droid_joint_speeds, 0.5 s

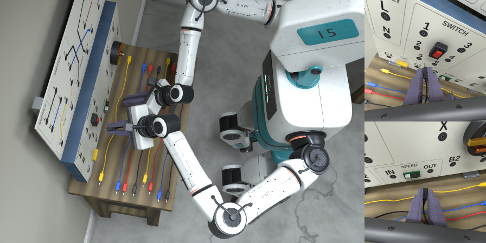R joints 103 7 -118 96 -125 77 -52, 588 -48 101, 70 -19 -69, -41 -90 -16, 12. L joints 100 37 -94 100 -114 62 -90, 629 100 216, 65 -21 -73, 17 -89 41, 12. Torso joints 327. Camera 503 537 1464, -7 -35 -93, -100 1 7

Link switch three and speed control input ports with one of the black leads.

[-0.09, -0.19, 0.03, -0.38, -0.06, -0.37, -0.39, 0.95, -0.01, -0.01, 0.21, -0.22, 0.53, -0.28, -0.83, 1.00, 0.000]
